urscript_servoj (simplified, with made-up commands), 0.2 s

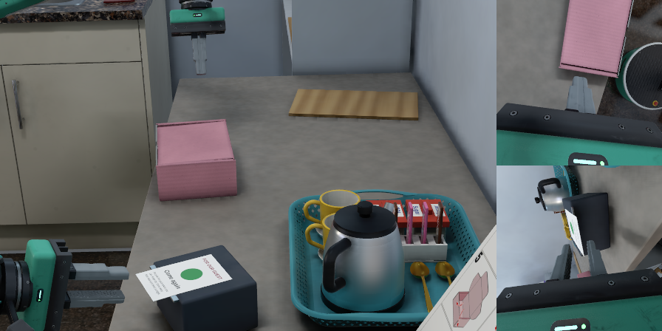R joints 58 82 -73 100 -18 12 -172, 657 -447 888, 83 50 -27, -23 -14 -96, 24. L joints 105 47 -98 86 115 -75 -41, 669 234 978, 9 -39 -92, -98 -21 0, 0. Torso joints 510. Base. Camera 943 -1331 1460, -11 91 -41, 99 10 -3
right: servoj([1.0116, 1.4339, -1.2711, 1.7525, -0.3120, 0.2138, -3.0052])
right: rq_move(198)
left: servoj([1.8341, 0.8260, -1.7082, 1.5050, 2.0083, -1.3165, -0.7107])
left: rq_move(255)
set_torso([0.510])
set_base([0.000, 0.000, 0.0000])

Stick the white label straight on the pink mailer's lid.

right: servoj([0.8722, 1.3890, -1.1186, 1.7292, -0.3580, 0.2069, -2.9933])
left: servoj([1.8327, 0.8263, -1.7088, 1.5056, 2.0076, -1.3150, -0.7111])
left: rq_move(252)
set_base([0.000, 0.000, 0.0001])
